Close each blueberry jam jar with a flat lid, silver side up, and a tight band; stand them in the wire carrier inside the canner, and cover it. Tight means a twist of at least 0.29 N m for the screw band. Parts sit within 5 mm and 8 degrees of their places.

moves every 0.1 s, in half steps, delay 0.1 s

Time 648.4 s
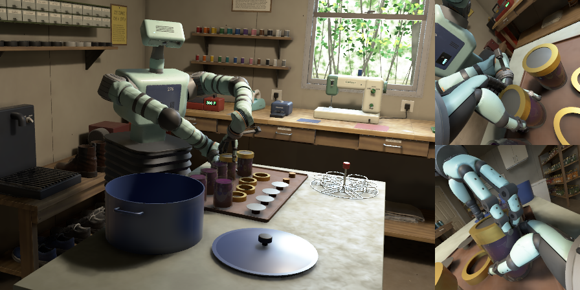C513 R516631703576534445441500419058t513501605i520571605m505573606e453580705 L514616704499600500542501409066t513499605i520420606m504421605e522549751

L497498503500608498500
L497498503500608498500
L498498502500608498500
L498498502500608498500
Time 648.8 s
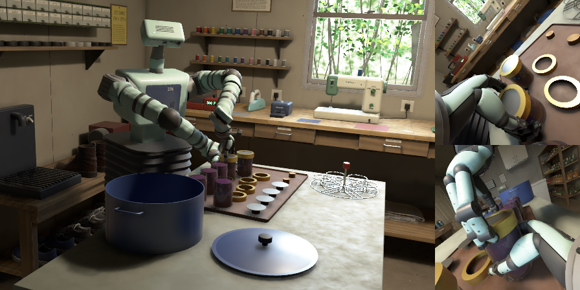C513 R516631703576534445441500419058t513501605i520571605m505573606e453580705 L514616704500600500461500408066t513499605i520420606m504421605e514541747

L498498502500606500500
L498498502500606500500
L500498502500606500500
L500496502500606500500e536468535
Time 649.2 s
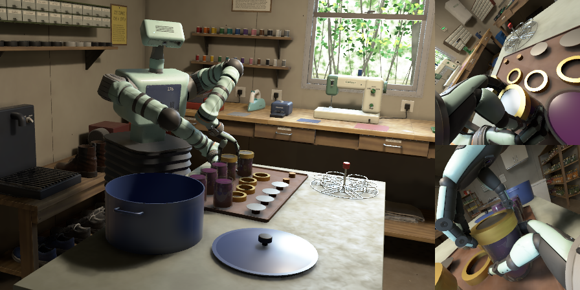C513 R516631703576534445441500419058t513501605i520571605m505573606e453580705 L514616704501600500406501466066t513499605i520420606m504421605e515531750

L500498502500606500500
L500498502500606500500t499471498i499509502m501516499
L498498502500606502500
L498498500500606502500
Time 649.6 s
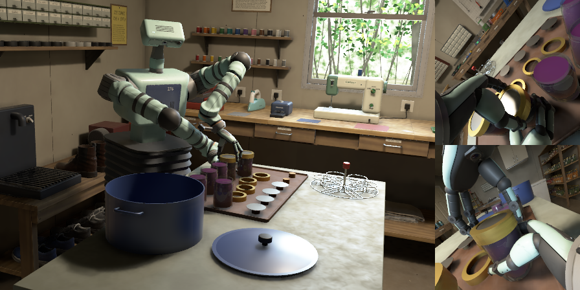C513 R516631703576534445441500419058t513501605i520571605m505573606e453579705 L514616704501600500411501546067t513499605i520419606m505421605e523523759

L500498500498606502500
L500498502498604502500
L500498502500588500500
L500498500500566500500
